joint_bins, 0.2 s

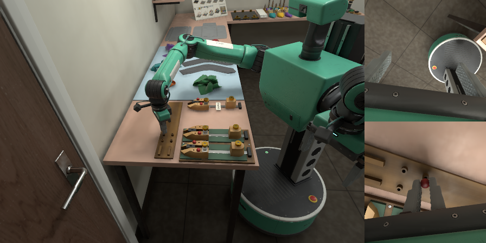R joints 106 25 -106 79 -74 84 49, 677 -122 865, 0 0 -100, 4 -100 0, 15. L joints 149 74 -114 117 120 -112 46, 399 399 1058, 0 0 -100, 0 -100 0, 110. Torso joints 453. Base. Camera 828 599 1492, -25 -74 -63, -93 37 -7

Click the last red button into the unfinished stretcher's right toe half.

135 130 133 137 131 135 118 0 128 128 128 128 128 128 128 255 128 128 128 128
